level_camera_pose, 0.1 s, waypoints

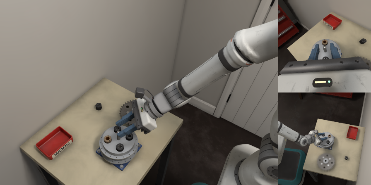R -38 659 462, -77 62 -14, -18 0 98, 35. Camera 792, 3 72 69, 100 -4 0
R491665365423562486482500598035

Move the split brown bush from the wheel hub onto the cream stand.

R486669365
